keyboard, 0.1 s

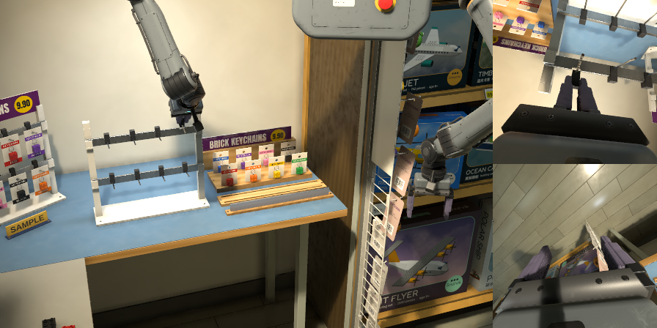R 524 892 1490, 0 100 0, -99 0 17, 94. L -214 676 1735, -23 69 69, -95 0 -31, 15. Base. Camera 992, -1 44 90, 100 1 0

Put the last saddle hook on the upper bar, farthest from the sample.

L> f2 x15
